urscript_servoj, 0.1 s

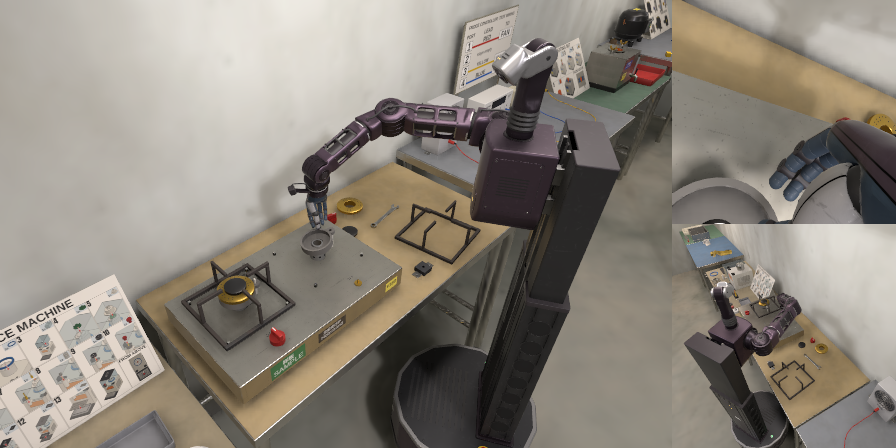R joints 93 4 -117 62 97 -74 115, 555 18 165, -27 35 -90, 46 -77 -44, 23, tips 12 21 104, 19 57 106, 3 57 105, -11 57 103, -23 58 92. Torso joints 744. Base. Camera 187 1077 1030, 22 -76 -61, -96 -28 0
servoj([1.6273, 0.0694, -2.0501, 1.0890, 1.6882, -1.2960, 2.0079])
rq_move(182)
set_thumb([0.012, 0.021, 0.104])
set_index([0.019, 0.057, 0.106])
set_middle([0.003, 0.057, 0.105])
set_ring([-0.011, 0.057, 0.103])
set_little([-0.023, 0.058, 0.092])
set_torso([0.744])
set_base([0.000, 0.000, 0.0000])

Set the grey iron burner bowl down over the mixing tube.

servoj([1.6229, 0.0426, -2.0494, 1.0453, 1.6968, -1.3243, 1.9701])
rq_move(184)
set_thumb([0.012, 0.022, 0.104])
set_index([0.018, 0.056, 0.106])
set_middle([0.003, 0.058, 0.105])
set_little([-0.024, 0.058, 0.092])
set_base([0.000, 0.000, 0.0001])
